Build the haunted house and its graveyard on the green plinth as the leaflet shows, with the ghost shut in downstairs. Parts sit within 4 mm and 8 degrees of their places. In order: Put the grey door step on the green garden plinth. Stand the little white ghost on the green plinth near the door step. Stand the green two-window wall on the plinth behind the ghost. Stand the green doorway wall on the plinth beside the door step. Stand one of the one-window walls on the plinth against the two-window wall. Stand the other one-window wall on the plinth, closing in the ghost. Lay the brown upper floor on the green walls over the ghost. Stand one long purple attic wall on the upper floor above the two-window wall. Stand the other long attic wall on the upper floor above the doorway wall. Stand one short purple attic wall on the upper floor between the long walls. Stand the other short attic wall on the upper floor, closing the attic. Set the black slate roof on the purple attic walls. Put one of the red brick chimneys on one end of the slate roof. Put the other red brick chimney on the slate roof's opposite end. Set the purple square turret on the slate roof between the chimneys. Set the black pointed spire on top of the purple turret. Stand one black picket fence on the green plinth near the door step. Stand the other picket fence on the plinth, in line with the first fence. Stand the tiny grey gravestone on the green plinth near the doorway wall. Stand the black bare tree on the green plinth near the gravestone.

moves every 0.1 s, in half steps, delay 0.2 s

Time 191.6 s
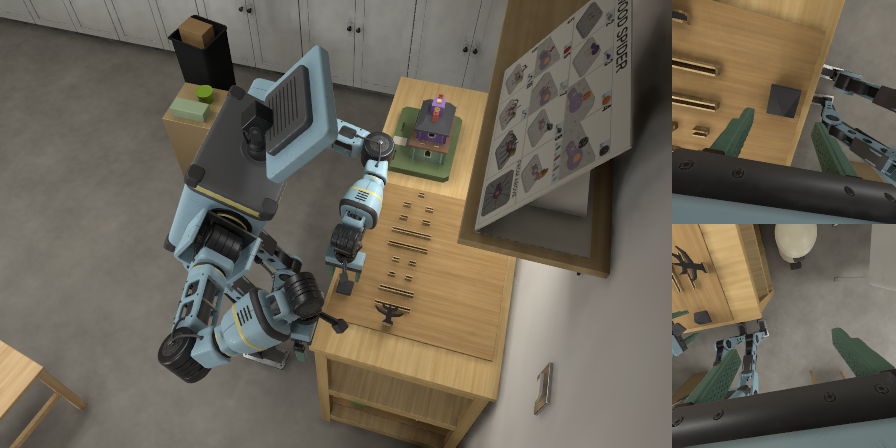C556 R480818387501600500474501403110e414799370 L503889467500600500404500529069e528827540

L500528500
L500540500
L500548500
L500552500
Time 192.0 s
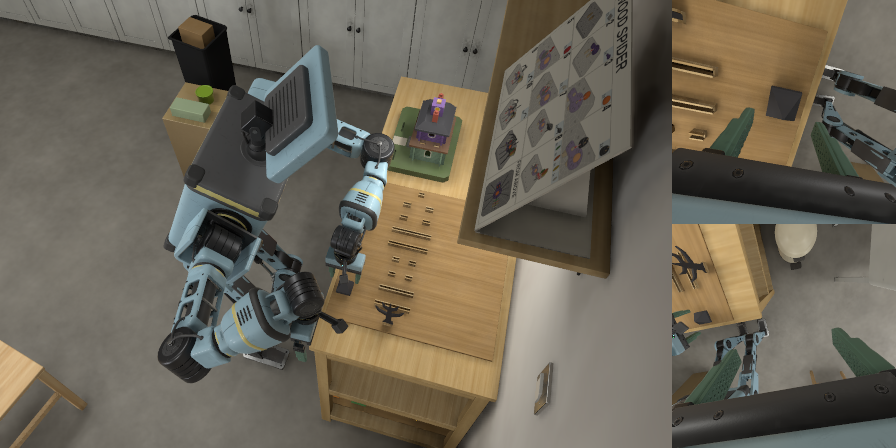C556 R480818387501600500474501403110e414799370 L503892467500600500404500529069e528829540

L500550500
L500542500
L500532500
L500518500
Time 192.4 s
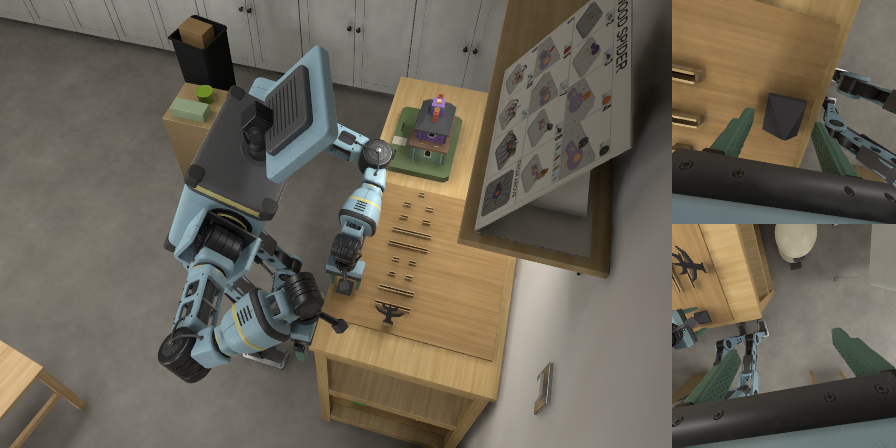C556 R480818387501600500474501403110e414799370 L504903467500600500404500529069e527835539

hold
L500498500
L500498500500500500460
L500500500500500500460
